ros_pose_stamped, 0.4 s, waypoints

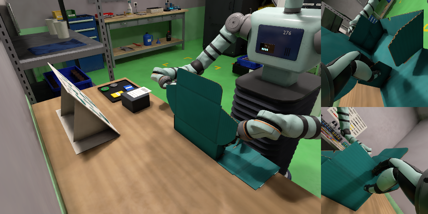R 518 -153 916, 13 68 -72, 13 71 69, 40, tips 13 13 105, 17 65 105, 4 66 105. L 530 99 846, 15 -17 -97, -2 98 -18, 0, tips 14 -34 103, 17 -43 105, 4 -42 104. Base. Camera 1024 427 1355, -48 -71 -52, -81 58 -4
right_pose: {position: {x: 0.5176, y: -0.1529, z: 0.9157}, orientation: {x: 0.084, y: 0.924, z: 0.371, w: 0.035}}
right_gripper: {position: 0.0397}
right_thumb: {thumb_x: 0.0129, thumb_y: 0.0133, thumb_z: 0.1046}
right_index: {index_x: 0.0175, index_y: 0.0652, index_z: 0.1052}
right_middle: {middle_x: 0.0036, middle_y: 0.0661, middle_z: 0.1052}
left_pose: {position: {x: 0.5295, y: 0.0992, z: 0.8463}, orientation: {x: -0.015, y: 0.993, z: -0.088, w: 0.075}}
left_gripper: {position: 0.0000}
left_thumb: {thumb_x: 0.0139, thumb_y: -0.0337, thumb_z: 0.1027}
left_index: {index_x: 0.0174, index_y: -0.0433, index_z: 0.1052}
left_middle: {middle_x: 0.0039, middle_y: -0.0422, middle_z: 0.1041}
base: {forward: 0.0000, left: 0.0000, turn_left: 0.000}

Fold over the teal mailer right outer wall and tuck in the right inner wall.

right_pose: {position: {x: 0.5100, y: -0.1368, z: 0.8896}, orientation: {x: 0.055, y: 0.944, z: 0.326, w: 0.019}}
right_gripper: {position: 0.0396}
right_thumb: {thumb_x: 0.0128, thumb_y: 0.0135, thumb_z: 0.1046}
right_index: {index_x: 0.0176, index_y: 0.0668, index_z: 0.1053}
right_middle: {middle_x: 0.0036, middle_y: 0.0662, middle_z: 0.1052}
left_pose: {position: {x: 0.5285, y: 0.0977, z: 0.8343}, orientation: {x: -0.014, y: 0.993, z: -0.089, w: 0.071}}
left_thumb: {thumb_x: 0.0166, thumb_y: -0.0569, thumb_z: 0.0905}
left_index: {index_x: 0.0160, index_y: -0.0244, index_z: 0.0943}
left_middle: {middle_x: 0.0036, middle_y: -0.0350, middle_z: 0.1000}
base: {forward: 0.0001, left: -0.0001, turn_left: 0.000}
